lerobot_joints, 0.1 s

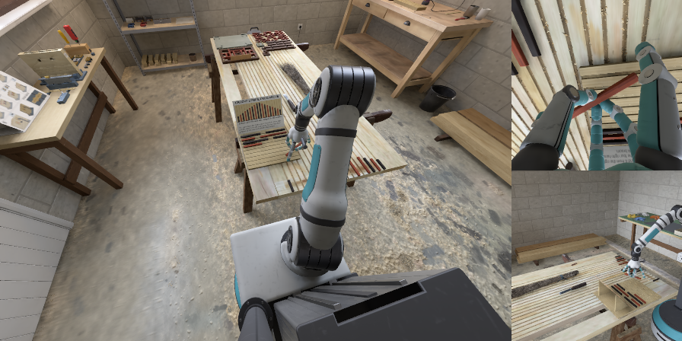R joints 22 36 100 -1 42 -51, 576 -210 814, 2 -2 -100, 87 49 1, 11, tips 0 -13 146, 89 -29 145, 8 11 145, -8 11 145, -93 -30 143. Torso joints 604. Base. Head -15 56. Camera 11 167 1538, 54 -14 -83, -26 -97 0
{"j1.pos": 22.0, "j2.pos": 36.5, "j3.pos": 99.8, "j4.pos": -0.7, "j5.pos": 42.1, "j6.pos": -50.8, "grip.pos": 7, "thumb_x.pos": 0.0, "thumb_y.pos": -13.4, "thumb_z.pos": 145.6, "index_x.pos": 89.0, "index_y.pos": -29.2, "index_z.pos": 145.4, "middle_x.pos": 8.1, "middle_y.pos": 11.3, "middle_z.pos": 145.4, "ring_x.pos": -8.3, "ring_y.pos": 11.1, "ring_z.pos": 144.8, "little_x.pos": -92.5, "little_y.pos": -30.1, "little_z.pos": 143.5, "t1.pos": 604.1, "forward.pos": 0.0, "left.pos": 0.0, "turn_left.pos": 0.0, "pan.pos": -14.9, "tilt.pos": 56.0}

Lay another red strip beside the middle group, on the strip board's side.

{"j1.pos": 23.9, "j2.pos": 34.3, "j3.pos": 104.2, "j4.pos": -1.3, "j5.pos": 39.4, "j6.pos": -61.6, "grip.pos": 0, "thumb_x.pos": 0.0, "thumb_y.pos": -6.4, "thumb_z.pos": 141.7, "index_x.pos": 88.6, "index_y.pos": -29.1, "index_z.pos": 145.6, "middle_x.pos": 7.1, "middle_y.pos": 4.3, "middle_z.pos": 142.4, "ring_x.pos": -6.4, "ring_y.pos": 5.4, "ring_z.pos": 141.8, "little_x.pos": -88.8, "little_y.pos": -29.2, "little_z.pos": 145.4, "t1.pos": 604.1, "forward.pos": 0.3, "left.pos": 0.1, "turn_left.pos": 0.0, "pan.pos": -14.7, "tilt.pos": 56.0}
